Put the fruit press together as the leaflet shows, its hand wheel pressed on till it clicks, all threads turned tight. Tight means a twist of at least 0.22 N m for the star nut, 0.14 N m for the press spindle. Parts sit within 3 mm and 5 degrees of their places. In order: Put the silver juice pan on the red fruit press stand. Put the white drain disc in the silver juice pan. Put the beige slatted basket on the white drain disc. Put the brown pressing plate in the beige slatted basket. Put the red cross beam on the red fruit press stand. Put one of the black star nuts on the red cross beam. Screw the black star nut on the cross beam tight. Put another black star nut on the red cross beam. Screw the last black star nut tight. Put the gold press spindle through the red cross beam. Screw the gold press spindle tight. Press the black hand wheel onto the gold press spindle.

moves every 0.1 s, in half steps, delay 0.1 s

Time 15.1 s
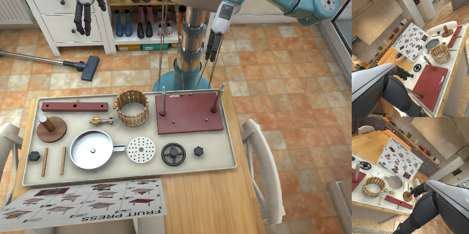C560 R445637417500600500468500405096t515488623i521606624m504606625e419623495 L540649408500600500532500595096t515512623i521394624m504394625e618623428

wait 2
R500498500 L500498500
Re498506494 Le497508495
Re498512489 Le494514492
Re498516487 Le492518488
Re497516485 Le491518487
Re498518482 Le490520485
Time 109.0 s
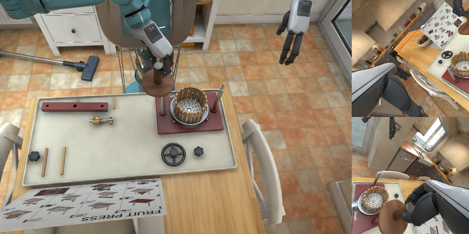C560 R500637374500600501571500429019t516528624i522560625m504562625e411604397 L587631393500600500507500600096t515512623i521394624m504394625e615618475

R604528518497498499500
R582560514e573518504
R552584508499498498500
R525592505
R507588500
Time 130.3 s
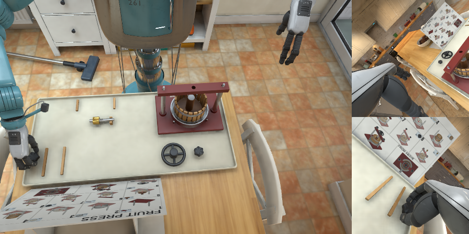C560 R394706328500600500504500400030t515524624i521569626m504570625e369634417 L587631393500600500507500600096t515512623i521394624m504394625e615618475

Rt500501500i500498500m500499500
Rt501510498i500494498m500498499
Rt501519494i500489496m501495497
Rt502525492i499485495m501493497
hold
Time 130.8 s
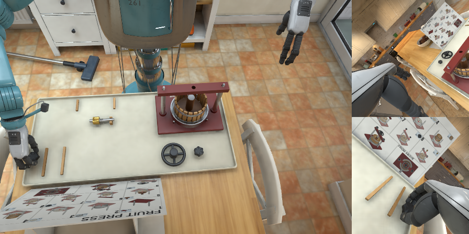C560 R394706328500600500504500400026t515526624i522566625m504568625e369634417 L587631393500600500507500600096t515512623i521394624m504394625e615618475

Ri499484495m500491497
hold
hold
R500474500
R508448504
R541434518e484466508
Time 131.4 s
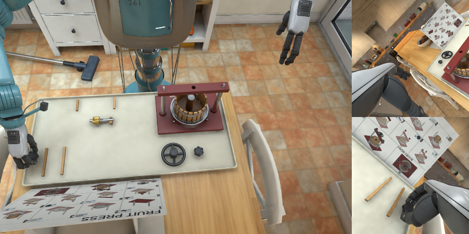C560 R394703328500600500504500400026t515526624i522566625m504568625e368633417 L587631393500600500507500600096t515512623i521394624m504394625e615618475

R580436535
R604440543
R609446547
R612450547
R610450548e525482473
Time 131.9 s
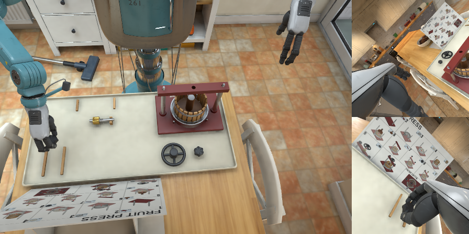C560 R416687338500600499504499400026t515526624i522566625m504568625e367627418 L587631393500600500507500600096t515512623i521394624m504394625e615618475

R612450547e535480466
R612452547e543480461
R613452549
R610452548
R610448548
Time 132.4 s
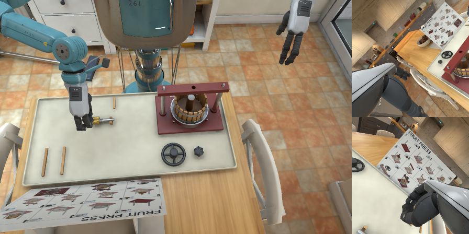C560 R445675351500600499504499400026t515526624i522566625m504568625e376623409 L587631393500600500507500600096t515512623i521394624m504394625e615619475

R610450548
R612452547e588472459
R612452547e594466465
R610452548
R610452548
